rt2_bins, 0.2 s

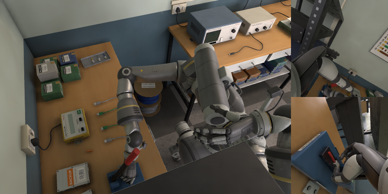R 673 83 38, 50 -3 -86, 6 100 0, 13, tips 15 20 91, 15 56 91, 5 36 57, -9 34 52, -18 33 46. L 437 167 546, 54 -79 -30, -83 -55 -7, 81, tips 13 10 103, 18 -89 104, 3 -89 105, -11 -90 102, -24 -88 86. Camera 690 371 1004, -22 -57 -79, -93 36 1

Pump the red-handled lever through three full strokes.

0 127 128 130 128 128 128 214 128 129 128 128 128 128 128 128 130 128 128 128 128 128 129 128 128 128 128 128 128 0 128 128 128 128 128 128 128 128 128 128 128 128 128 128 128
